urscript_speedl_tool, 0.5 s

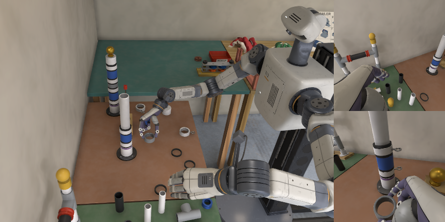R -38 950 1047, 13 75 -65, -98 0 -19, 30, tips 15 16 124, 15 77 125, 6 44 65, -10 41 58, -22 41 53. L 108 647 531, -1 85 53, 100 1 -1, 96, tips 15 12 123, 21 -106 124, 4 -106 125, -13 -107 122, -28 -104 102. Camera 1015, 3 61 80, 100 -5 0

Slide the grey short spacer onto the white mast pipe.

speedl(in_tool([0.154, 0.031, -0.164, 0.00, 0.00, 0.00]), a=5) # right
rq_move(215) # right
set_thumb([0.000, 0.000, 0.000]) # right
set_index([0.000, 0.000, 0.000]) # right
set_middle([0.000, 0.000, 0.000]) # right
set_ring([0.000, 0.000, 0.000]) # right
set_little([0.000, 0.000, 0.000]) # right
speedl(in_tool([0.000, 0.000, 0.000, 0.00, 0.00, 0.00]), a=5) # left
rq_move(0) # left
set_thumb([0.000, 0.000, 0.000]) # left
set_index([0.000, 0.000, 0.000]) # left
set_middle([0.000, 0.000, 0.000]) # left
set_ring([0.000, 0.000, 0.000]) # left
set_little([0.000, 0.000, 0.000]) # left
